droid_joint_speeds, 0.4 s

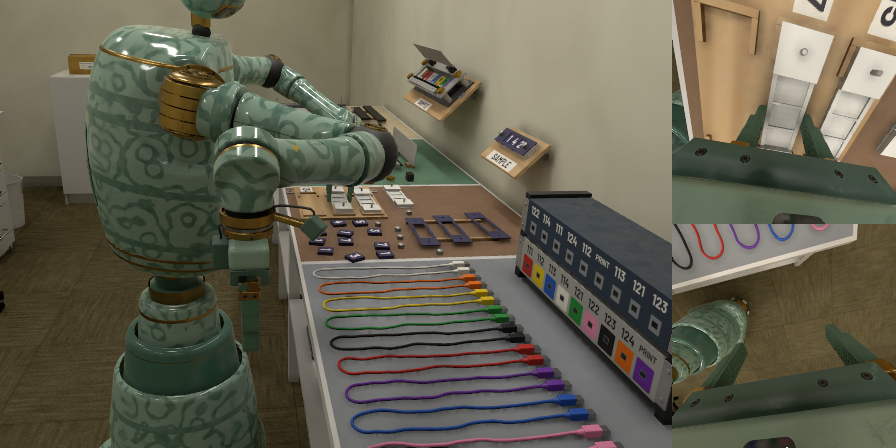R joints 88 19 90 120 55 122 -1, 159 -580 159, 0 0 -100, 0 -100 0, 110. L joints 94 63 -112 108 103 -81 -20, 425 338 28, -4 2 -100, 100 -1 -4, 48. Torso joints 303. Base. Camera 154 -1305 557, 15 93 -34, 99 -15 3

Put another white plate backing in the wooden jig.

[0.00, 0.00, 0.00, 0.00, 0.00, 0.00, 0.00, 0.00, -0.06, 0.06, 0.01, 0.06, -0.16, 0.13, -0.01, 0.65, 0.000, 0.000, 0.000, 0.000]
